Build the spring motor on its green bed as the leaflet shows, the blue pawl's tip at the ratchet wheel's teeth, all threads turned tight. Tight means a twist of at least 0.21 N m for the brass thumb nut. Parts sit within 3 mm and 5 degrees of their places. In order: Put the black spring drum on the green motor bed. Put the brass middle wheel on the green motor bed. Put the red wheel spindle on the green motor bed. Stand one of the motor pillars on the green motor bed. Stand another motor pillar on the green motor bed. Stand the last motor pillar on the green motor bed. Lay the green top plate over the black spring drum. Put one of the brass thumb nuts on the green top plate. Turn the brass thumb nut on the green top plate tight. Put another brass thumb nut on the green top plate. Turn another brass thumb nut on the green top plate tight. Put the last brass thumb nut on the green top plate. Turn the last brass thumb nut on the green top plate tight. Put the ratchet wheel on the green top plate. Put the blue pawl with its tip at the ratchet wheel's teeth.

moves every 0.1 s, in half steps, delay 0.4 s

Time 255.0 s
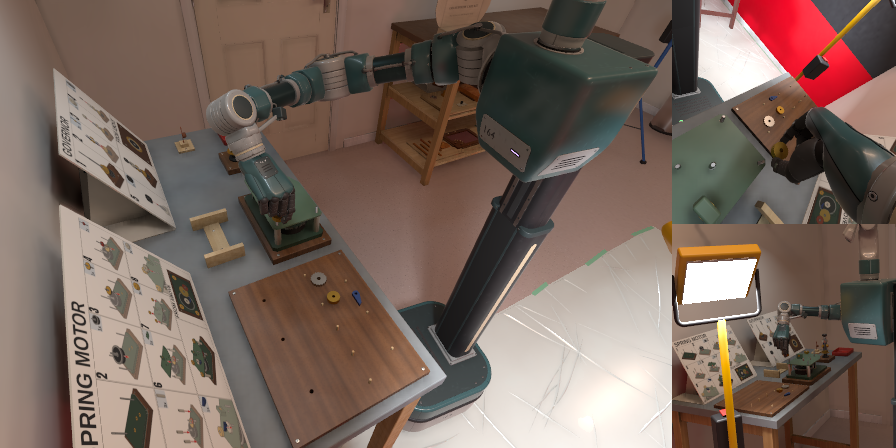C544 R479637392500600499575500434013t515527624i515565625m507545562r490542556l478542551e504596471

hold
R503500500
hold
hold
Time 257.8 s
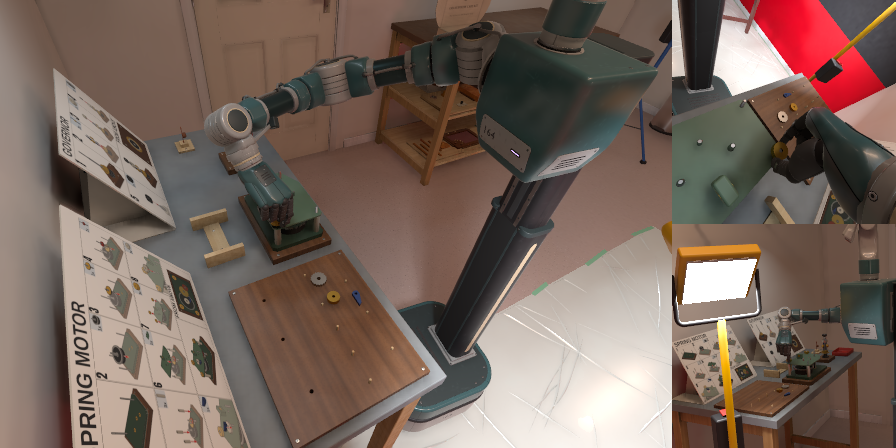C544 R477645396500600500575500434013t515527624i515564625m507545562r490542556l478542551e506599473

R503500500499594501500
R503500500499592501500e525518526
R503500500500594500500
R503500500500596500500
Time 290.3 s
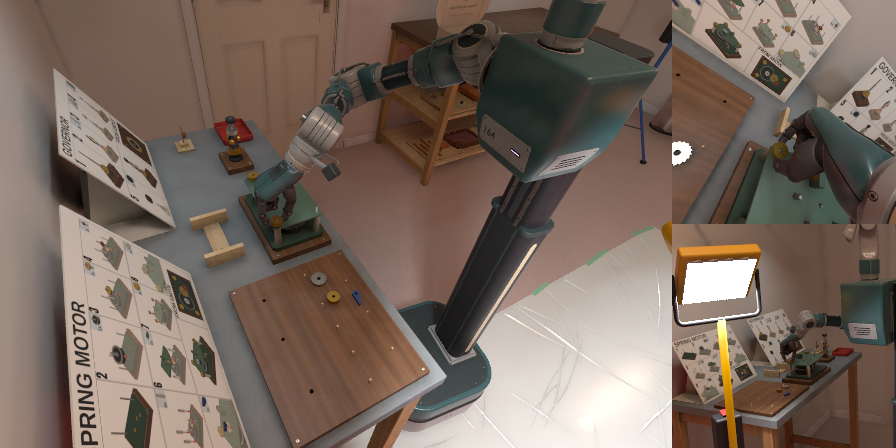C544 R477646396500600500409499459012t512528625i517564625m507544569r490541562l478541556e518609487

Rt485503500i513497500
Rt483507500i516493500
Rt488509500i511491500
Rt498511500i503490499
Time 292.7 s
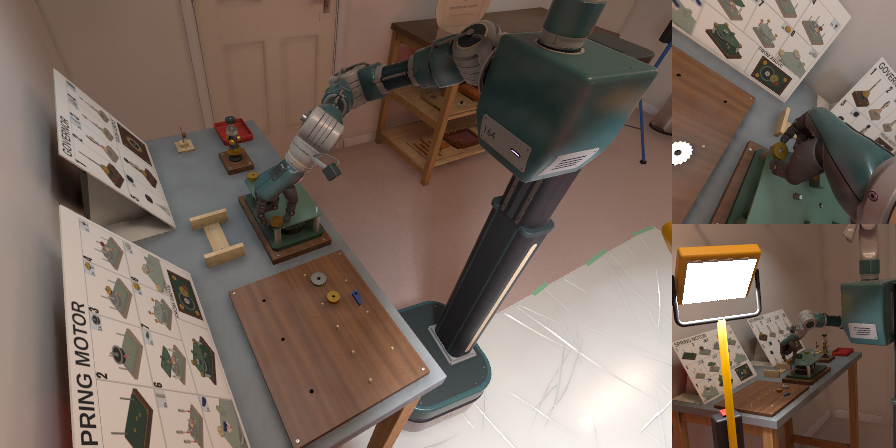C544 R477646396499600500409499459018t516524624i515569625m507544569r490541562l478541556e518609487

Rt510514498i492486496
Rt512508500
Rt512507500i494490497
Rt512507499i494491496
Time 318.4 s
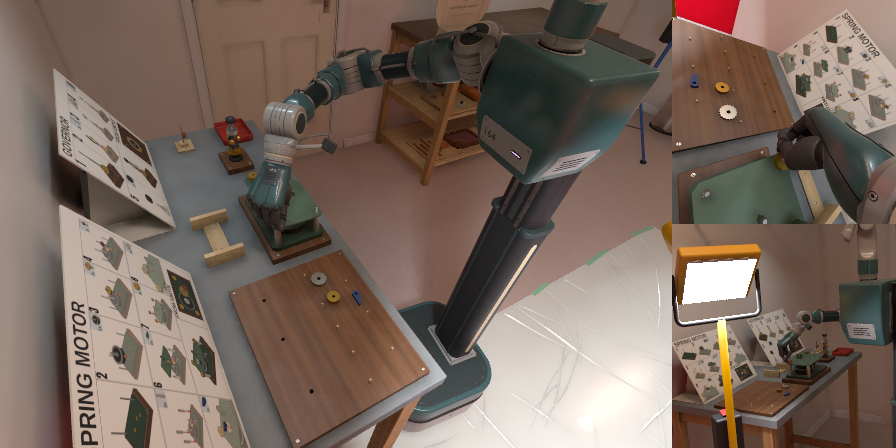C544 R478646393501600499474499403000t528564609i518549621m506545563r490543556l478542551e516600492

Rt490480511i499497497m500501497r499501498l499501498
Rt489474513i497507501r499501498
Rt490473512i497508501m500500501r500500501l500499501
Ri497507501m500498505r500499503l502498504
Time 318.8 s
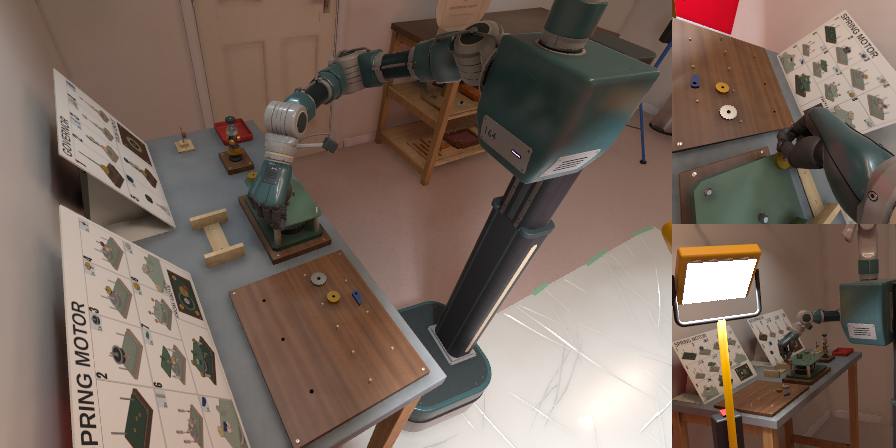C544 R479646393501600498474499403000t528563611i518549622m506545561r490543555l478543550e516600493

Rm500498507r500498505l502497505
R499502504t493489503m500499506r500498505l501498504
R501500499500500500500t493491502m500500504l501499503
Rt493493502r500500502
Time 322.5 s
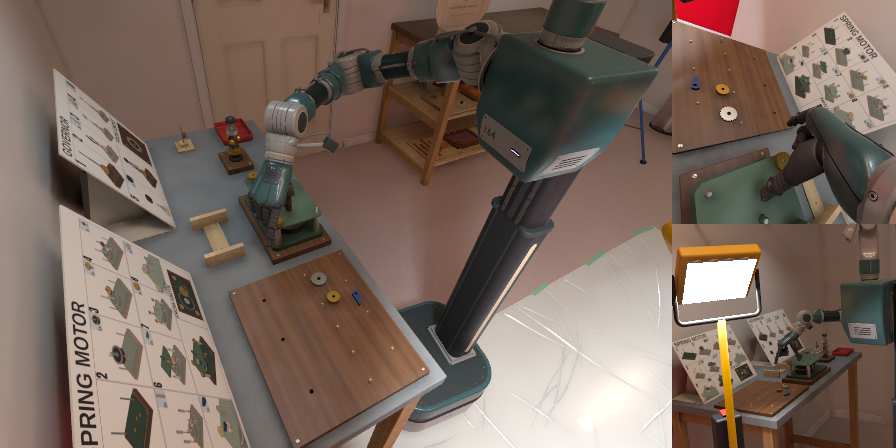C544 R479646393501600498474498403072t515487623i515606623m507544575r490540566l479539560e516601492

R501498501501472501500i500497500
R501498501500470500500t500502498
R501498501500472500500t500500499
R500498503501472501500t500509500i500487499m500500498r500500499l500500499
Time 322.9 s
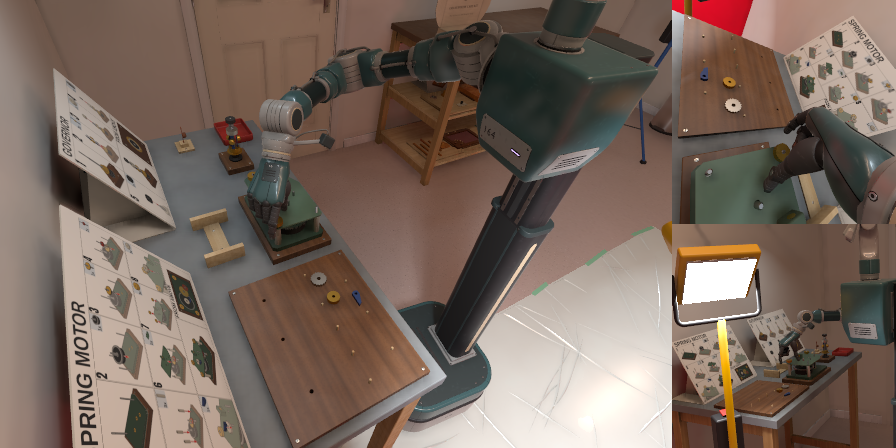C544 R478646396500600500484500401051t515500625i515587625m507544575r490540566l479539560e516600493

R500500503501472501500t500501500i500499500m499500500r500500501
R501500501501472501500t500505500i500497500
R503500503500472500500t500500499i500507501m500500501r500500501
R501498504500472500500i500504500
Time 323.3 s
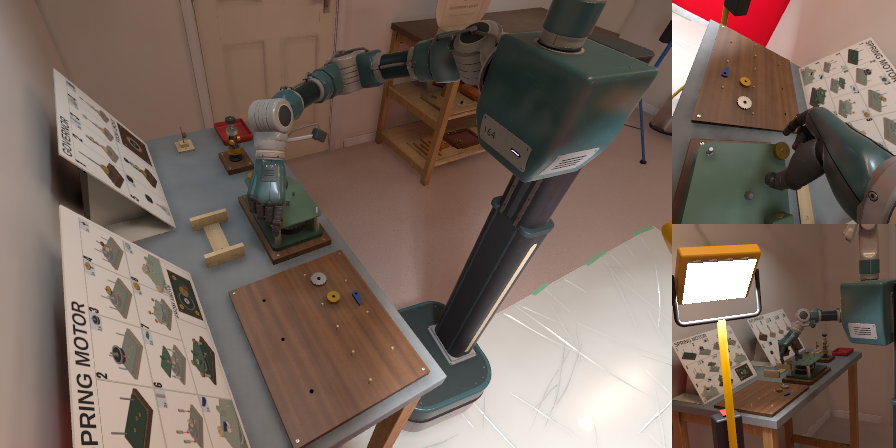C544 R477646396500600500504500400044t515505625i515585625m507544575r490540566l479539560e515600490

R500498503501472501500
R501498501501472501500
R501500501503472500500
R503500503501474501500
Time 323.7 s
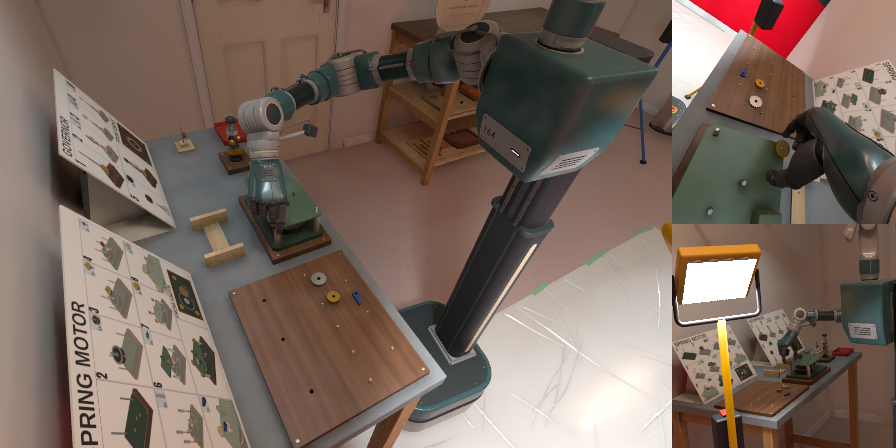C544 R477646397499600500525501403037t515510624i515581625m506544575r490540566l478539559e513600487

R501500501501476501500
R501498501500482500500
R503498500500490500500
R503498500500496500500
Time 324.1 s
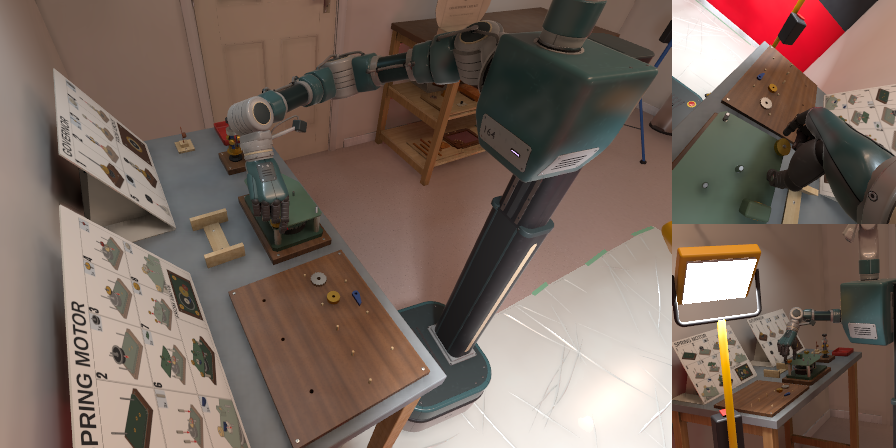C544 R477646398498600500542501409040t515509624i515584625m506544575r490540566l478539559e511600483

R503500500
hold
R503500500501498501500
hold
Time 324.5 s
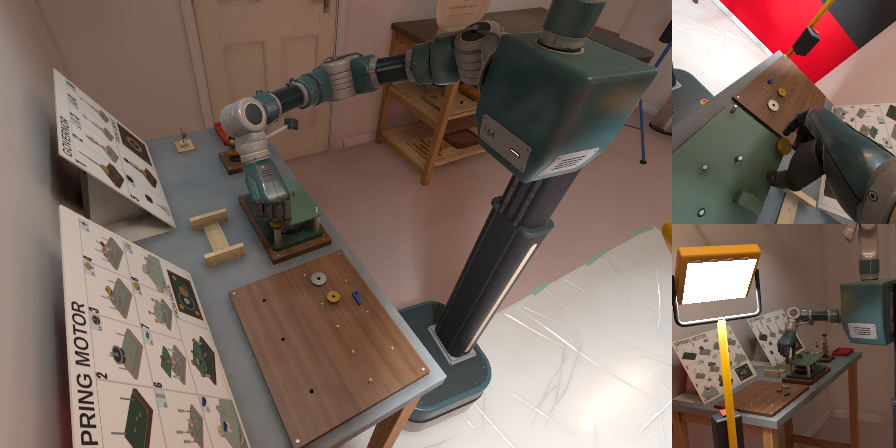C544 R476646398497600500556502417040t515509624i515584625m506544575r490540566l478539559e510600481

R503498497500500500500
hold
R503498500
R503498500t500504500i500497500
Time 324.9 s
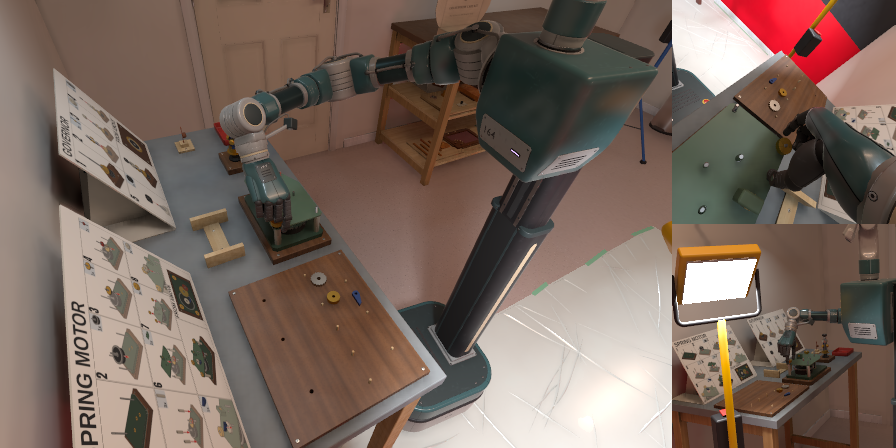C544 R476647399497600501557502418040t515509624i515584625m506544575r490540566l478539559e509600480

R506498494t500506500i500494500
R507498487
R507498484t500504500i500495500
R507498487t500503500i500496500e494494494
R506498492t500503500
Rt501510500i501490499m500500499r500500499
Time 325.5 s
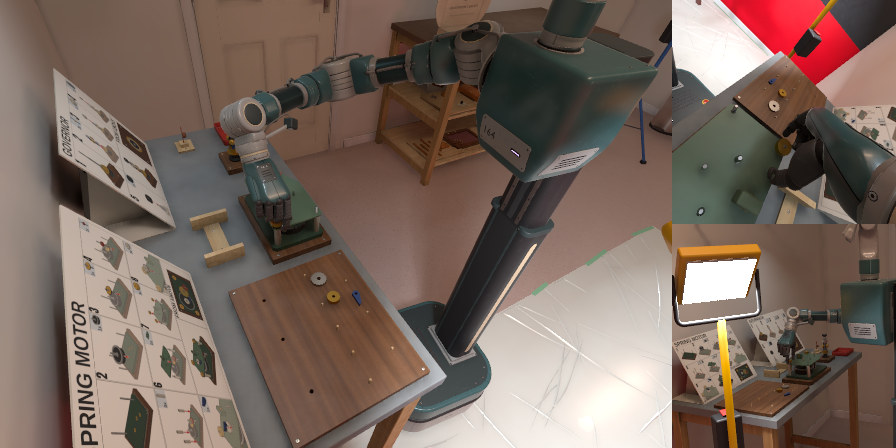C544 R477646398498600500557502418034t515513624i515580625m506544575r490540566l478539559e509600480

Rt500501500i500499500m499500500r500500499
Rt501509499i501491499m500500499
Rt499497501i499504501m500500501r500500501l500500501
Rr500500501
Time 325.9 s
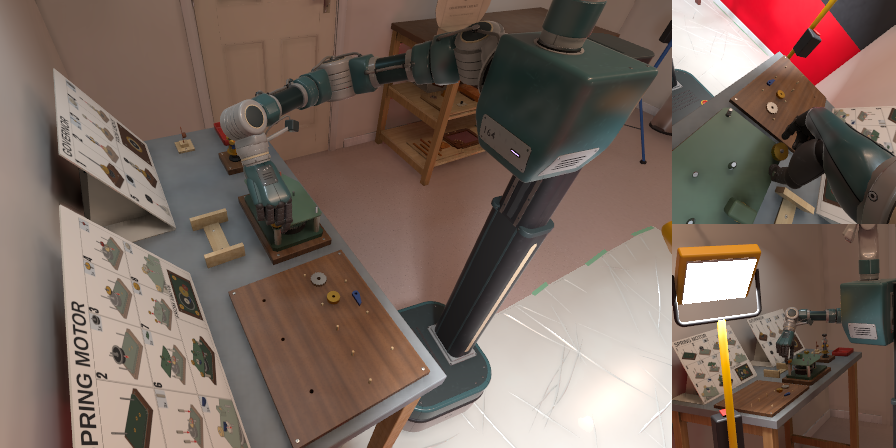C544 R477646396498600501557502418028t515517624i515576625m506544575r490540566l478539559e509600479

Rt499499501i499500501
Rt500505500i500495500
Rt500507500i500493500m500500499
Rt500506500i500493500
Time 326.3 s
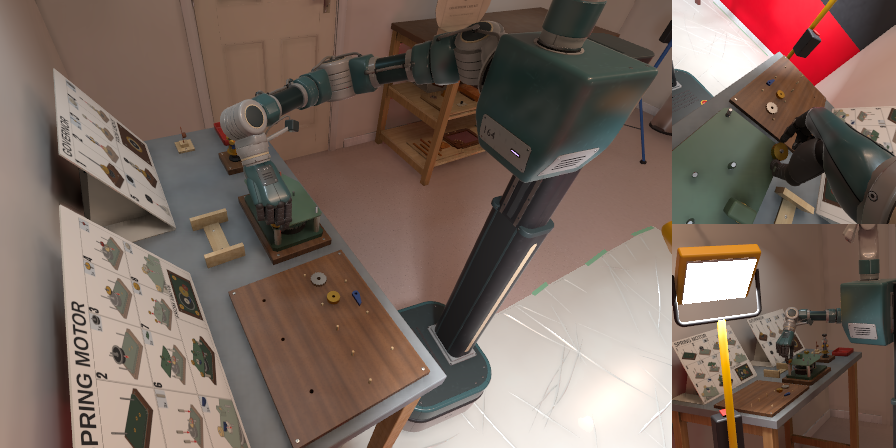C544 R477646396498600501557502418021t515522624i516571625m506543574r490540566l478539559e509600479

Rt500505500i500494500
Rt500500499i500493500
Rt500503499i500497499
Rt502520494i503481493m500500499r500500498l501500498
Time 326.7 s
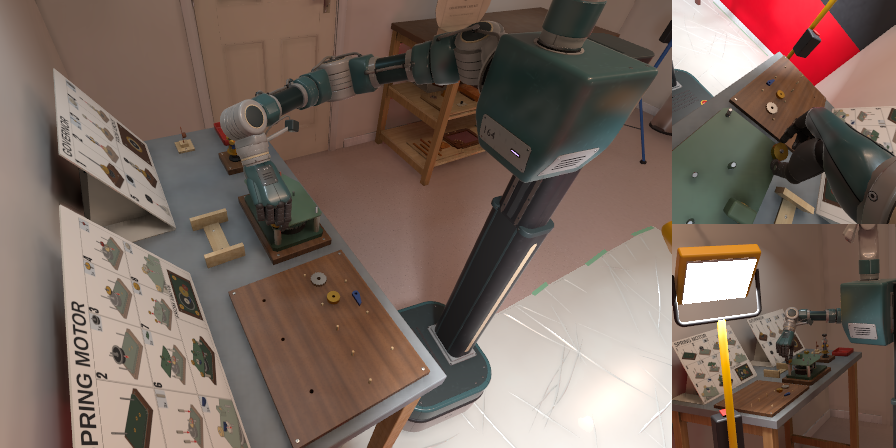C544 R477646396498600500557502418017t515524625i515569626m506544575r490540566l478539560e509600479

Rt504537486i506467484m500500497r500500497
Rt506547477i509458475l501500497
Rm500500497r500500497l501500497
Ri508458475m500500497r500500497
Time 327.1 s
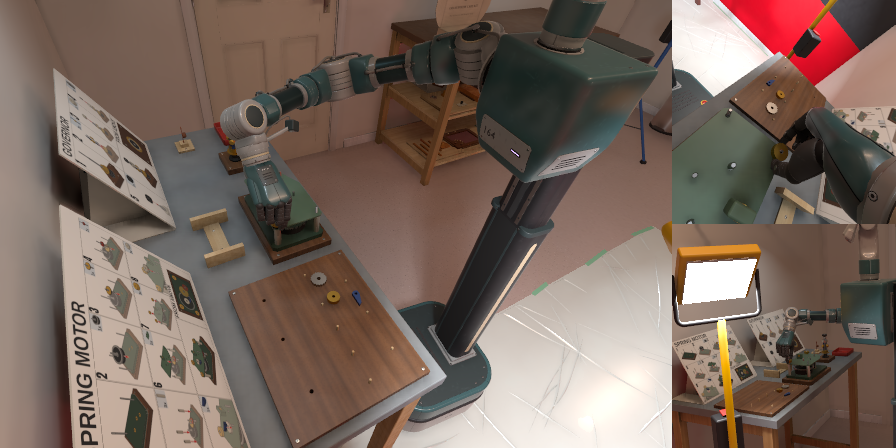C544 R477646396498600500557502418015t515524624i515564626m506543574r490540566l478539560e509600479

Rm500500497r500500497l500500498
Rm500500497r500500497l500500498
hold
Rt508544477m500500497r500500497l500501498
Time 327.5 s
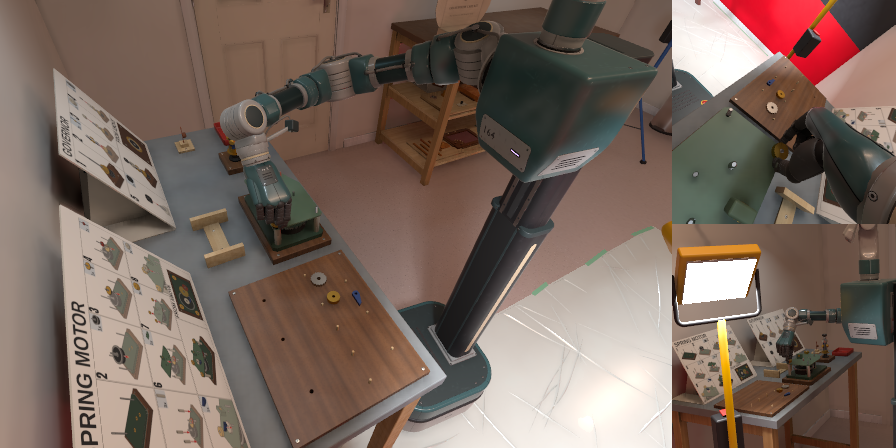C544 R477646396498600500557502418010t514528624i516563625m506544571r490540563l479539556e509600479

hold
hold
Rm500500497r500501498l500501498
hold
hold
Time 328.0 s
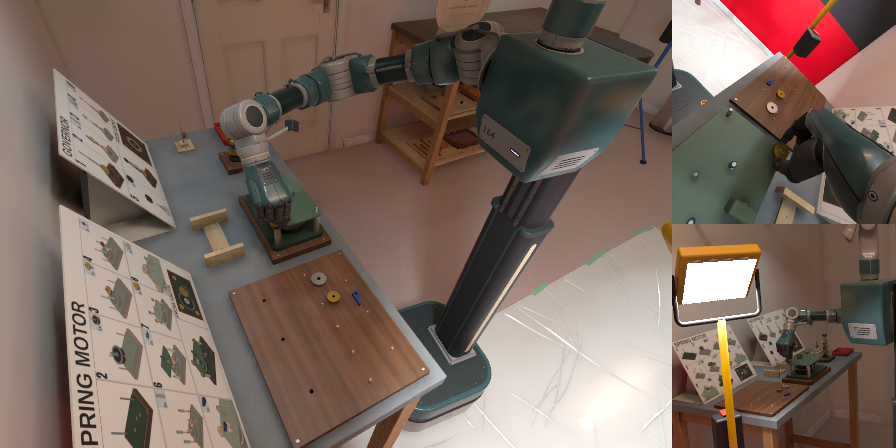C544 R477646396498600500557502418010t514528624i516563625m507544566r490540559l479540553e509600479

Rm500501499r499501499l500501499
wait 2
R504498499501502501500t509544477r500502500
R504498499500504500500
R503498497500508500500
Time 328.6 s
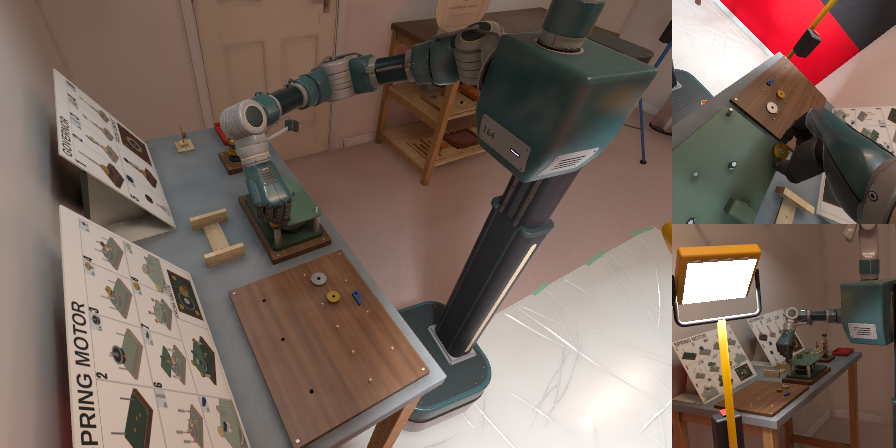C544 R477646396498600500557502418011t514528624i516563625m507545563r490541556l478542551e509600479

R504498499500514500500
R504498499501520501500
R503498497500524500500
R503498497500528500500
R503498497500530500500t512545476
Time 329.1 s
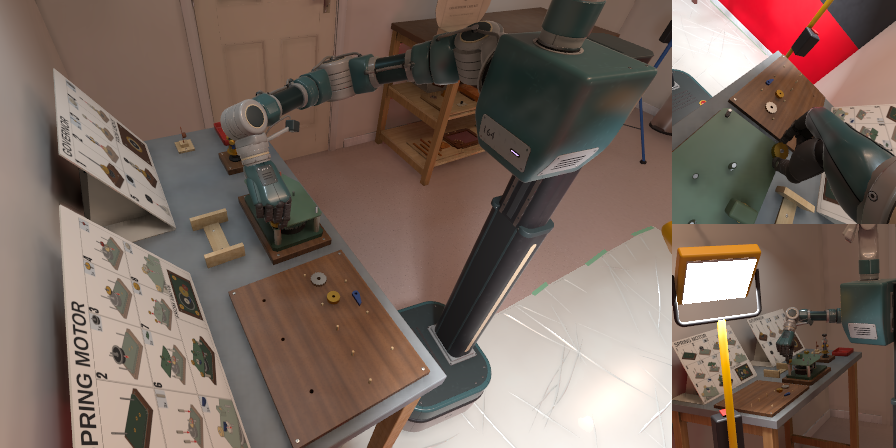C544 R477646396498600500555502416011t514528624i516563625m507545562r490543556l478542551e509600480

R503498497500526500500
R501498496500520503500
R501498496500514503500
R500498497500512500500t514545476i508459475
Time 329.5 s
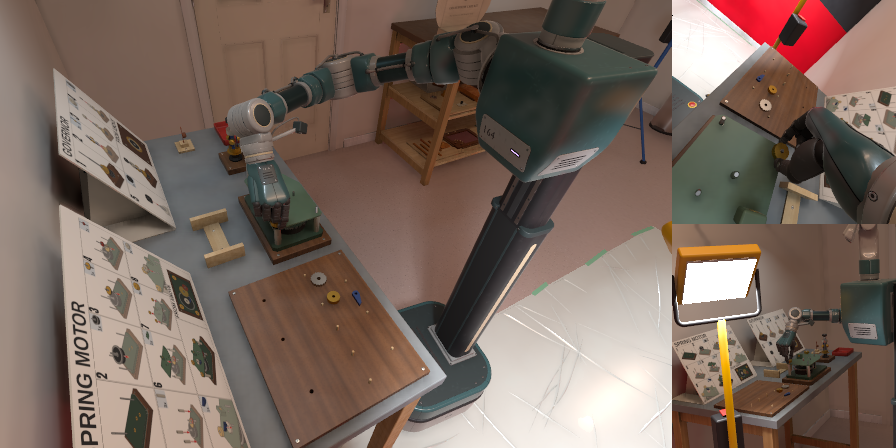C544 R477646396498600501541502409011t510528624i517563625m507545562r490543556l478542551e510600483

R499498496500510500500
R499496496500510503500
R500496497500512503500t516545476i508459476
R501498499500512500500
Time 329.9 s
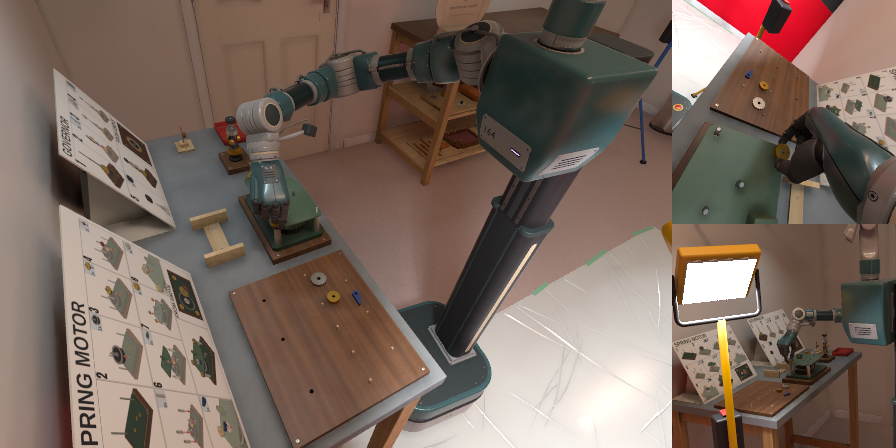C544 R478646396498600502528502404011t510528624i517563625m507545562r490543556l478542551e512600486

R501498499500510500500
R503498497500510500500
R504498499500512500500
R504498499500512500500
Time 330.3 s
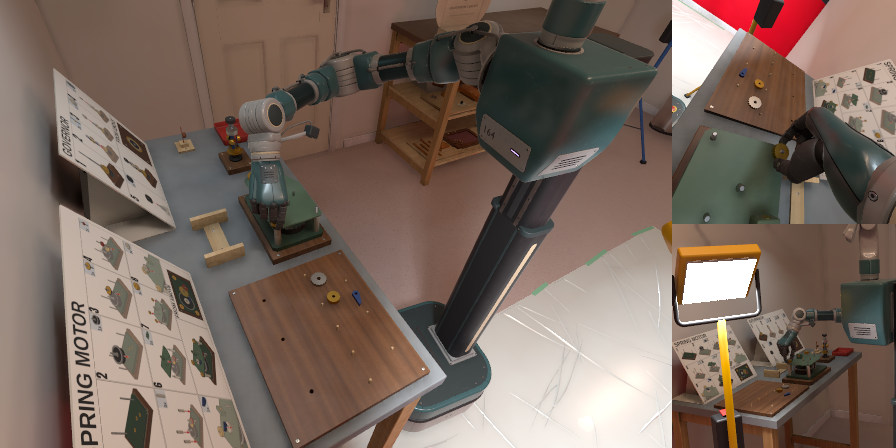C544 R477646396498600502521502402011t511528624i516562625m507545562r490543556l478542551e513600487

R503498497501512501500t517546475i509460477
R503498497501510501500
R501498499500510500500
R501498499500512500500
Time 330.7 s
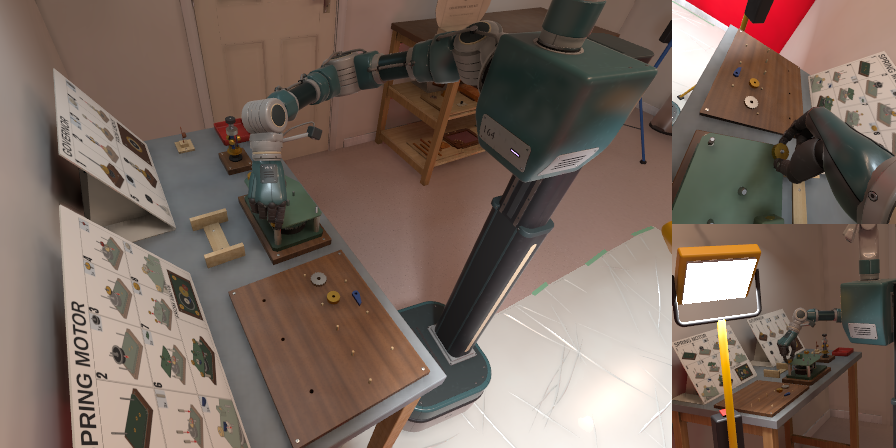C544 R477646396499600502514502401011t511528624i516562625m507545562r490543556l478542551e513600488

R504498499501498501500
hold
Rt519546474
hold
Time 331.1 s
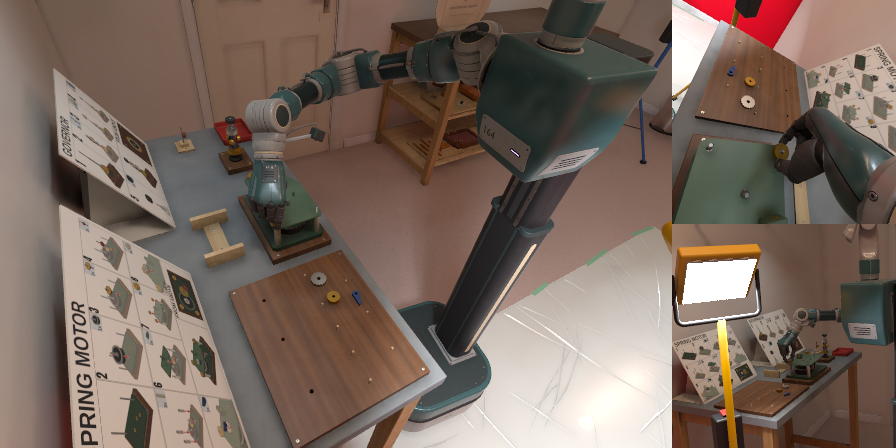C544 R477646396499600502508502400011t510528624i516562625m507545562r490543556l478542551e514600489

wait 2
R504498499500506500500
R504498499500510500500
R503498497500514500500
R503498497500516500500
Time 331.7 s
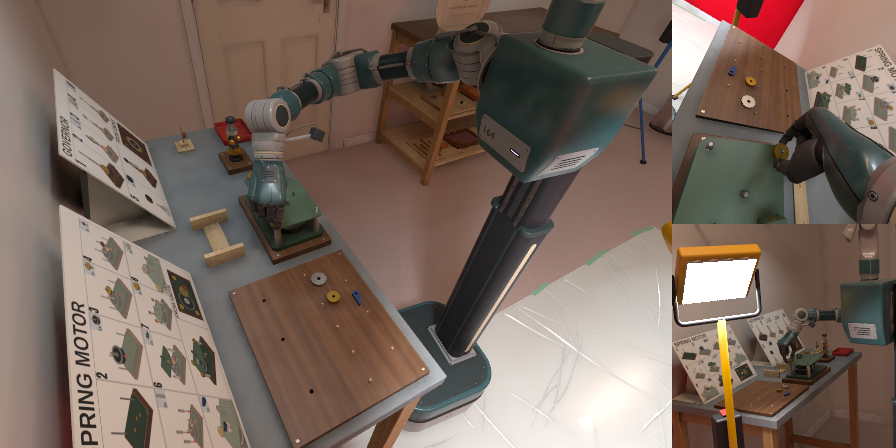C544 R477646396498600502510503400011t511528624i516562625m507545562r490543556l478542551e513600489

R504498499500514500500i509461478
R501498499500496500500
hold
hold
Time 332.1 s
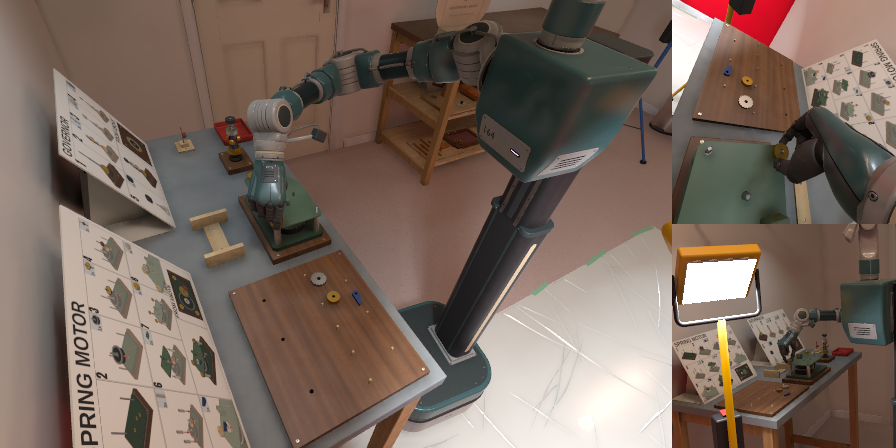C544 R477646396499600502504502400011t511528624i516562625m507545562r490543556l478542551e514600489

R504498499
hold
Rt512530488i504474489
Rt502505499i500495499
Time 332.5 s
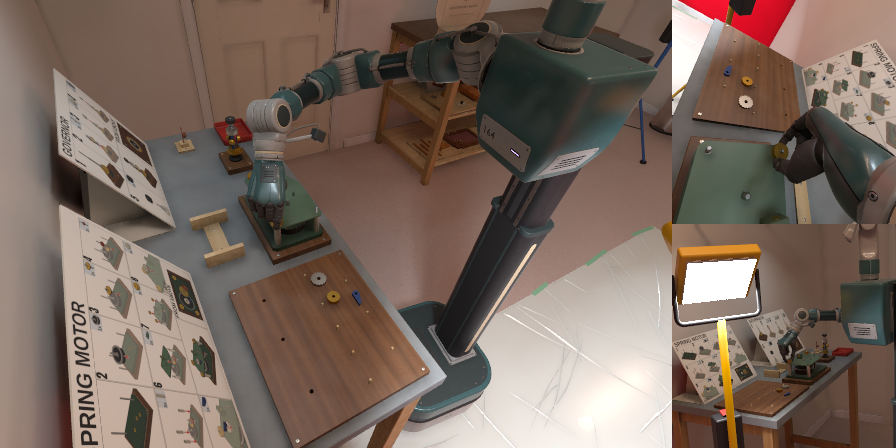C544 R477646396499600502505502400011t513528624i516562625m507545562r490543556l478542551e514600489

Rt500499500i499501500
Rt500499500i497502500
Rt502499500i499502500
Rt501499500i499502500
R501500499t502493500i499508500m500499503r500499502l500499502
Rt503490500i499511500m500499506r500498504l500499503
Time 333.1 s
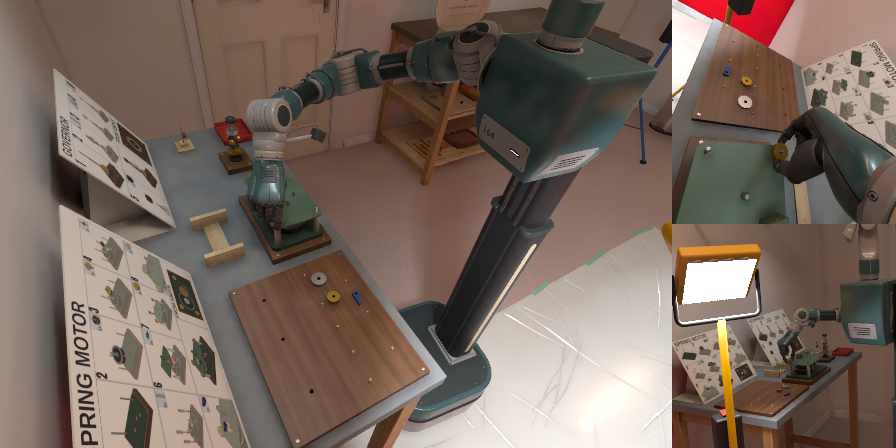C544 R477646396499600502505502400013t511526624i517563625m507545562r490543556l478542551e514600489

Rt503493500i500509500m500500507r500498507l501498506
Rt502498500i500504500m500500506r500500504l501499503
Rm500500506r500500504
Rt500502500l500500502
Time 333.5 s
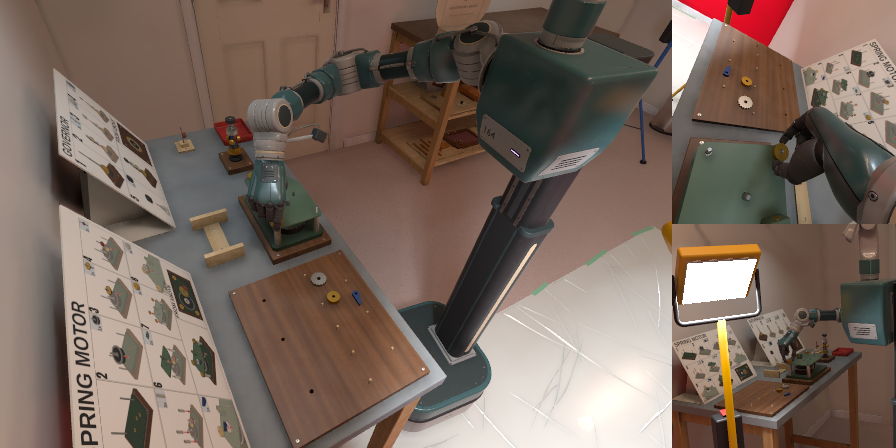C544 R477646396499600502504502400017t512523624i515567625m507545563r490543557l478542551e514600489

Rr500500502
Rr500500502
Rl500500502
Rr500499501
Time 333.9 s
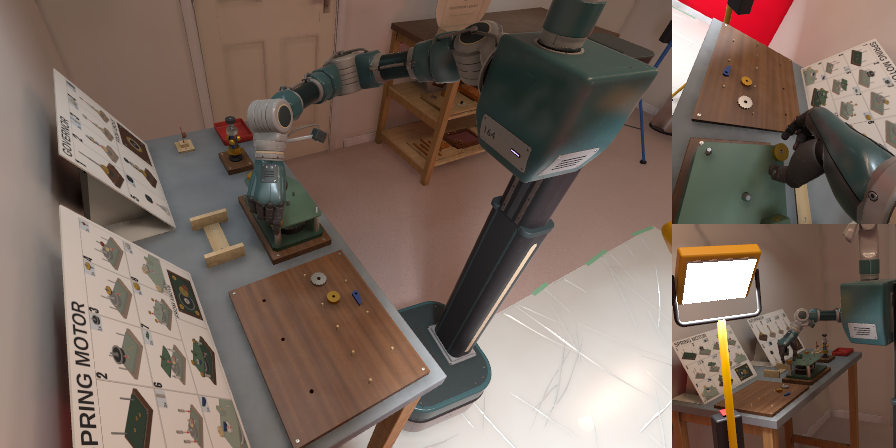C544 R477646396499600502504502400028t515517624i515576626m507544570r490541562l479540556e514600489

Rr500499501
R503496500l501499501
R503484500
R503472497
R503460497
R509458494500496503500
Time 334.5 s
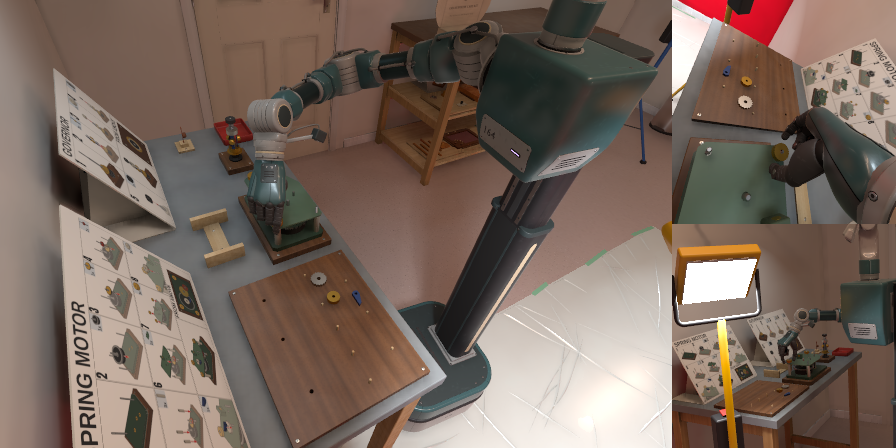C544 R477646396499600502504502400026t515518624i515576626m507544574r490541566l478540559e514600489

R516470487496492507500
R523484480493488510500
R526494478493486513500
R530498473491484514500
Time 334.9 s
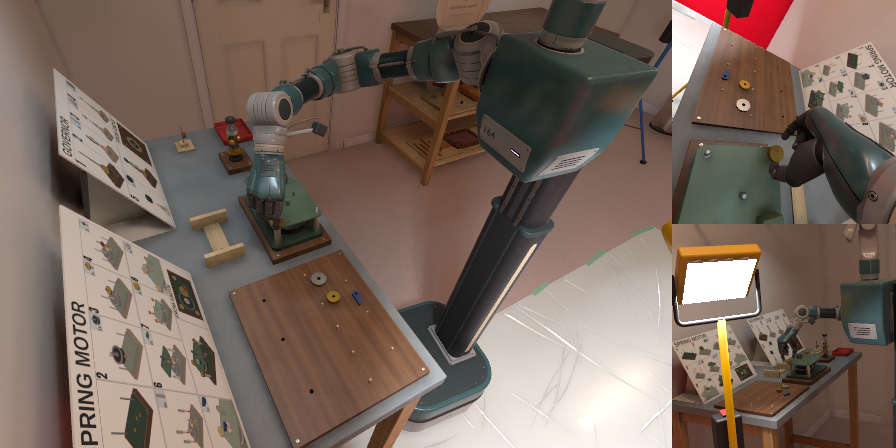C544 R477642396499600502504502400026t515518624i515576626m507544574r490540566l479539560e513598490

R538500465490480515500
R547500454490474515500
R560500438491470514500
R568504427496470507500
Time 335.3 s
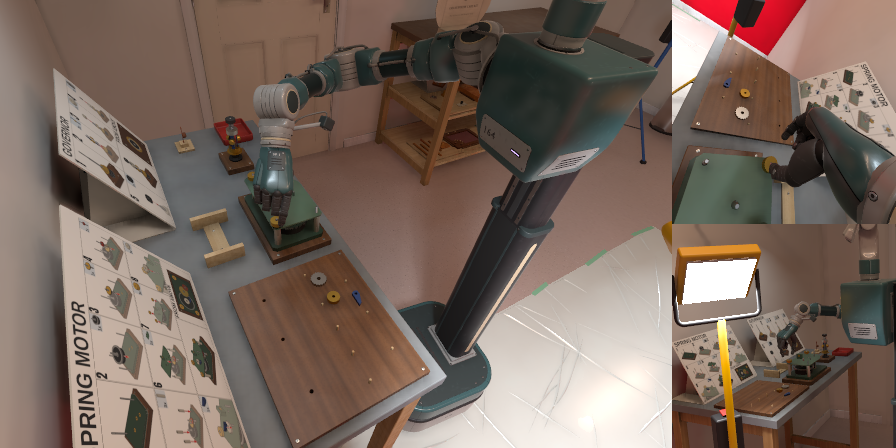C544 R481637392492600498512499401026t515518624i515576626m507544574r490540566l479539560e513598490

R573512423506474494500
R567528425513476487500e474516416
R557554432516478485500e481520415
R547570445516480485500
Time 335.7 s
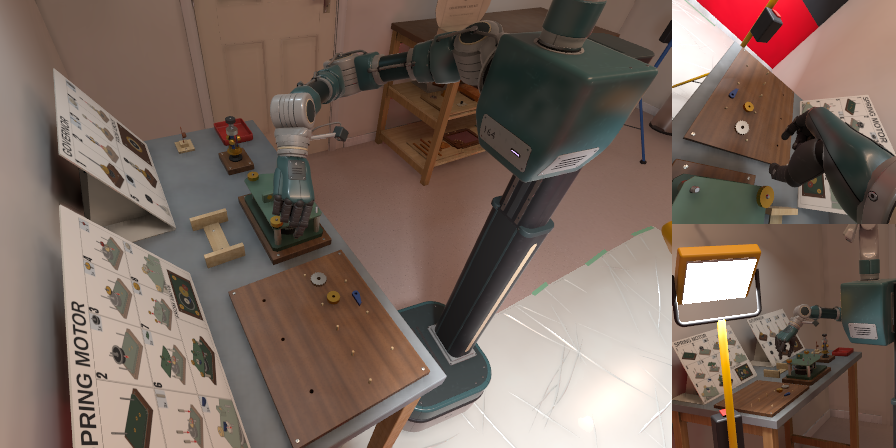C544 R490637383482598488530494405026t515518624i515576626m507544574r490540566l479539560e513601486

R540570458511482486500
R531556469510486490500
R521540479506492494500
R511524489503496497500
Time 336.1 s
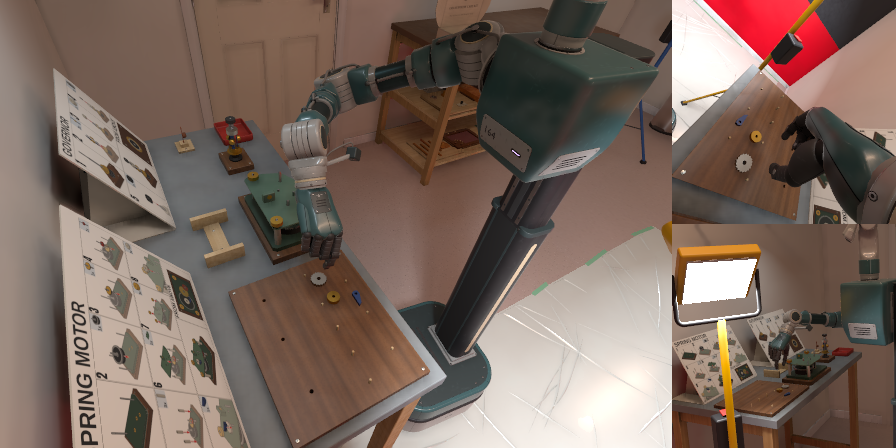C544 R502641369489599491545497411026t515518624i515576626m507544574r490540566l479539560e508606470

R507512496
R503504497
hold
hold
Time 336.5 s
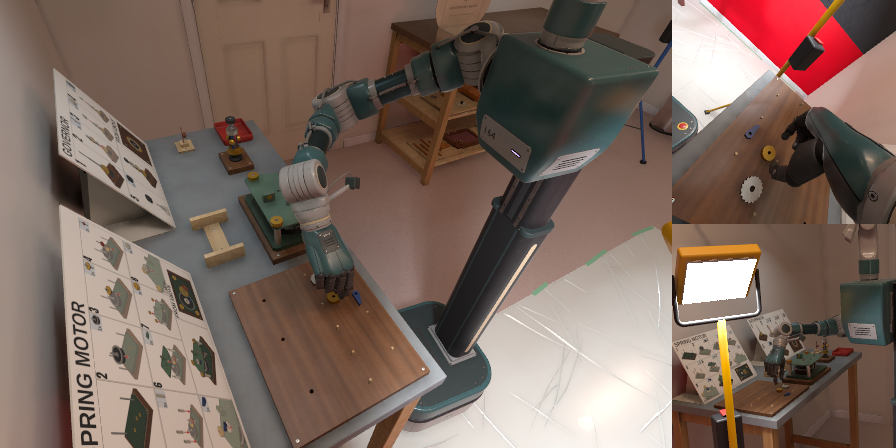C544 R510656360499600500555500417026t515518624i515576626m507544574r490540566l479539560e508611458

hold
hold
R503508500500498500500
R501518501
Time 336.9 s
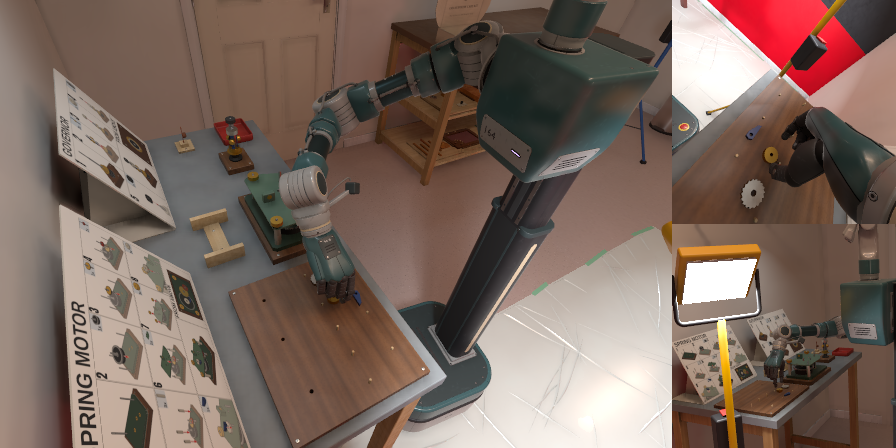C544 R510658360500600500556500417026t515518624i515576626m507544574r490540566l479539560e509612458

R503526500
R503528500
R503526500
R503520500
R504512499
hold
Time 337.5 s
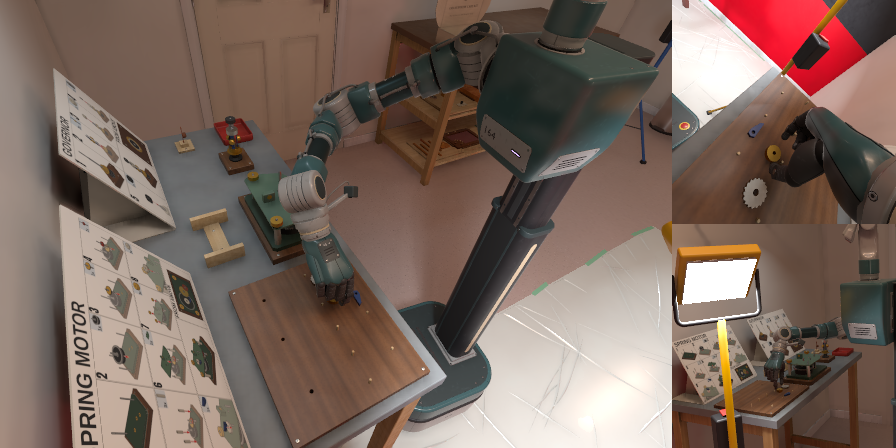C544 R510661360500600500556500417026t515518624i515576626m507544574r490540566l479539560e510613457

hold
hold
R501500499t500505500i500495500
hold
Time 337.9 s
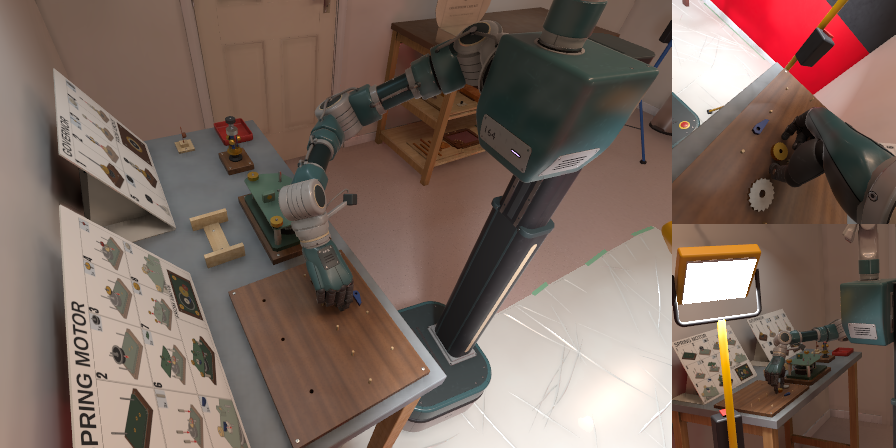C544 R510665360500600500556500417026t515518624i515576626m507544574r490540566l479539560e511615457

R501500499i500495500
Rt500504500i500495500
Rt500504500i500495500
Rt500504500i500495500
Rt500504500i500494500
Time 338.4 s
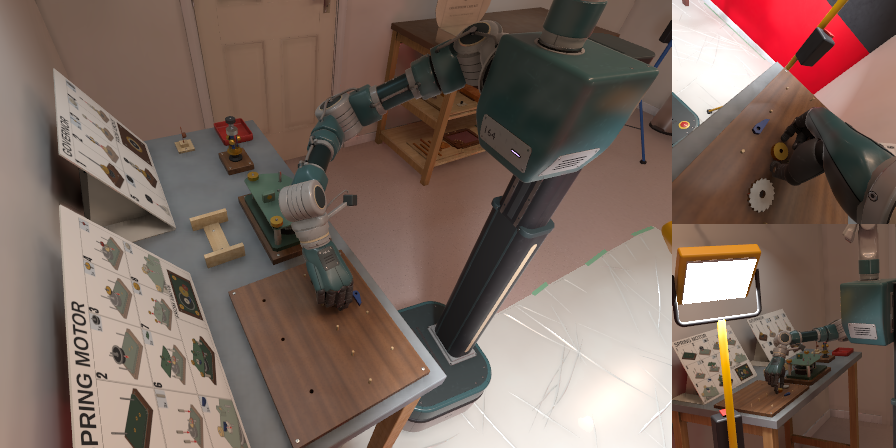C544 R510666360500600500556500417020t515522624i515571626m507544574r490540566l479539560e511615457

Rt499500500i500494500
Rt500503499i500496499
Rt501508498i501492497m500500498r500500498l500500498
Rt502515496i502489496m500500497r500500497
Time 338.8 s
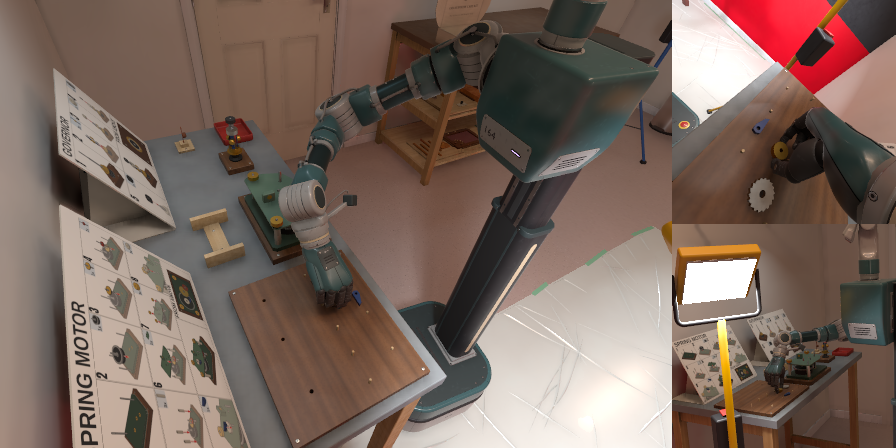C544 R510666360500600500556500417014t515526625i515566626m507544574r490540566l479539560e511615457

Rl501500497
Rt501514497i502488497m500500497r500500497l501501497
Rm500500497r500500497
Rm500500497l500500498
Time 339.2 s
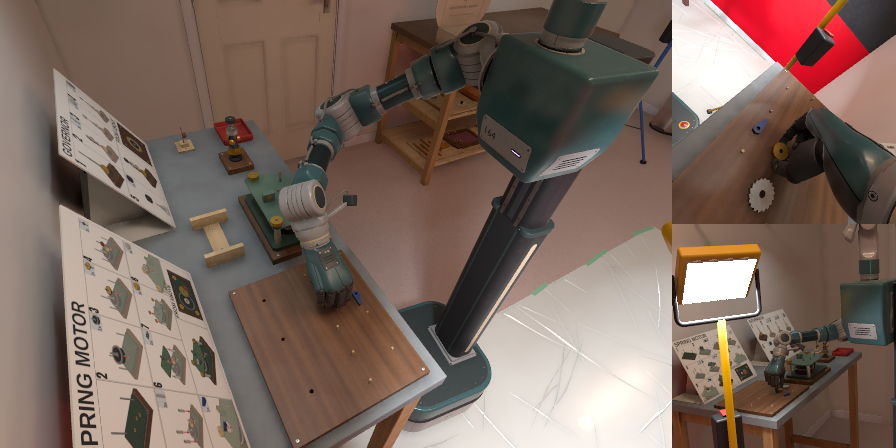C544 R510666360500600500556500417013t515526624i515564625m507544573r490540565l479539559e511615457

Rm500500497r500500497l500500498
hold
Rm500500497r500501497l500501498
hold
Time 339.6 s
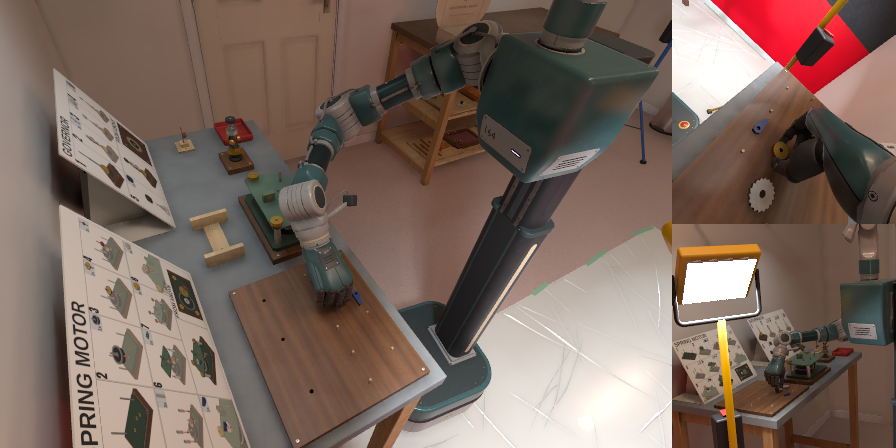C544 R510666360500600500556500417012t516527624i516565626m507544569r490540562l479540555e511615457

Rt500512497m500500497r500501498l500501498
hold
Rm500501498r499501498
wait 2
R503488500
